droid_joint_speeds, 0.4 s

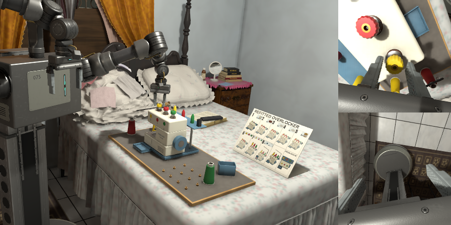R joints 161 14 -123 117 -44 56 -164, 371 -110 1223, 0 0 -100, 0 -100 0, 110. L joints 119 27 96 108 62 18 -115, 256 663 975, 0 0 -100, -92 -39 0, 41. Torso joints 706. Base. Camera 1323 -886 1529, -51 80 -30, 83 56 7

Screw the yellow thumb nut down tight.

[0.01, 0.00, 0.00, -0.01, 0.00, 0.01, 0.00, 0.00, 0.19, 0.01, 0.12, 0.03, -0.27, 0.06, 2.13, 0.63, -0.003, 0.000, 0.000, 0.000]
